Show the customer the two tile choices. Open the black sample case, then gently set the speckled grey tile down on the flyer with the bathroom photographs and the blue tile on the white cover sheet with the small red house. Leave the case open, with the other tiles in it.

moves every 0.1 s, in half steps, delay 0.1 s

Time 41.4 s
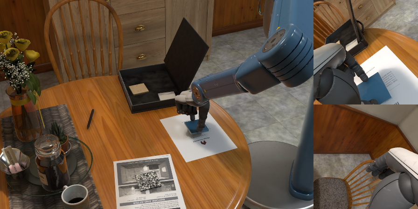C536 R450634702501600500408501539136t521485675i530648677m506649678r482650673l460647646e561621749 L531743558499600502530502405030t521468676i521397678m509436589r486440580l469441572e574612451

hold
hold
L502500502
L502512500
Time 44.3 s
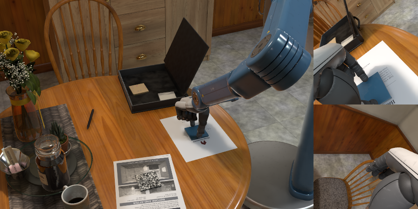C536 R450633702501600500408501539136t521485675i530648677m506649678r482650673l460647646e561621749 L531751558499600501530501405030t521468676i521397678m509436589r486440580l469441572e569616453

Lt501485497i502515497m500501504r500500502l501501502
L502500500t501504500i501497500m500503510r500503509l501501505
Lt500517500i500484500m500500511r500502508l502504509
Lt500521500i500482500m500499510r500502510l501503509
Lt500521500i500483500m500500508r500501507
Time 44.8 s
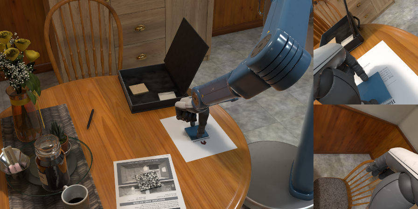C536 R450634702501600500408501539136t521485675i530648677m506649678r482650673l460647646e561621749 L531751558499600501530501405049t521481677i521384678m509437600r486442589l470445581e569616453

Lt500509500i500495500r500501504
Lt500501500r500500502l500500502
Lt500497500i500502500
hold
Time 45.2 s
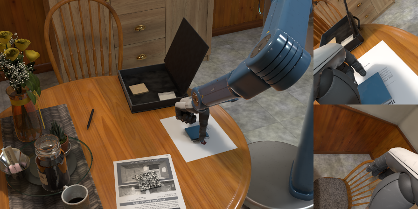C536 R450633702501600500408501539136t521485675i530648677m506649678r482650673l460647646e561621749 L531751558499600501530501405057t521488676i522380678m509438606r486443594l470445585e569616453

hold
L502496502
L502494502
L504480502
L504462502e523490492
L502440502e537480490
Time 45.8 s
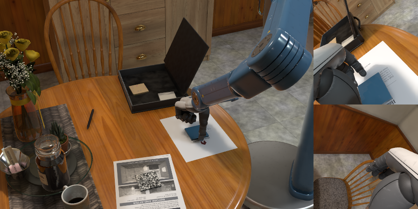C536 R450634702501600500408501539136t521485675i530648677m506649678r482650673l460647646e561621749 L531747558499600501530501405057t521488676i522380678m509438606r486443594l470445585e572614452

L500424500e545472487
L499418494e551468487
L494418482e555470490
L487418469e561464490
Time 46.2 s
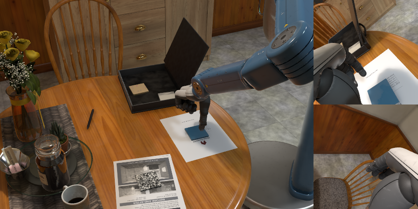C536 R451633702501600500408501539136t521485675i530648677m506649678r482650673l460647646e561621749 L531733557499600501530502405057t521488676i522380678m509438606r486443594l470445585e584607449

L484420459e564470494
L479422452e568476493
L477424452e562486496
L482438458e548496497
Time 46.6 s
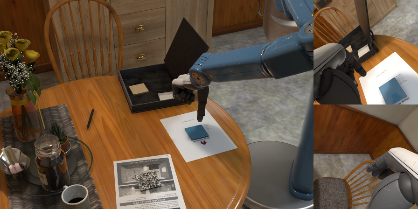C536 R450633702501600500408501539136t521485675i530648677m506649678r482650673l460647646e561621749 L527716548499600502530502405057t521488676i522380678m509438606r486443594l470445585e600601448

L487456469
L494476482
L499492494
hold
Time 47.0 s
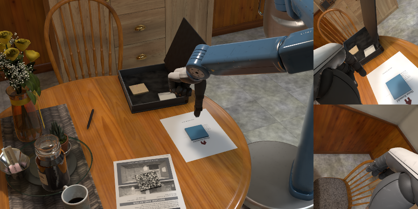C536 R451633702501600500408501539136t521485675i530648677m506649678r482650673l460647646e561621749 L525708542499600502530502405057t521488676i522380678m509438606r486443594l470445585e606601448

hold
hold
hold
hold
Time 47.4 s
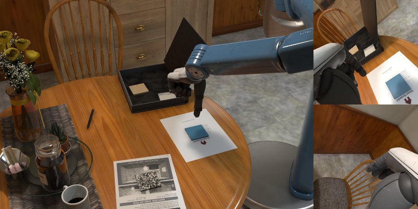C536 R450633702501600500408501539136t521485675i530648677m506649678r482650673l460647646e561621749 L524709542500600501530502405057t521488676i522380678m509438606r486443594l470445585e606601447

hold
hold
hold
hold
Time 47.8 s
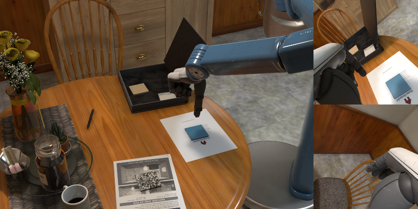C536 R450633702501600500408501539136t521485675i530648677m506649678r482650673l460647646e561621749 L524709542500600501530501405057t521488676i522380678m509438606r486443594l470445585e606601447

hold
hold
hold
hold
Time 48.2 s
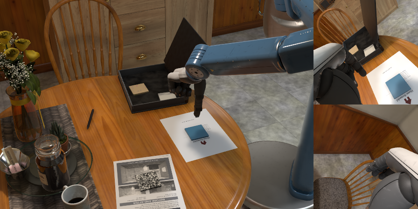C536 R450633702501600500408501539136t521485675i530648677m506649678r482650673l460647646e561621749 L524709542500600501530501405057t521488676i522380678m509438606r486443594l470445585e606601447

done
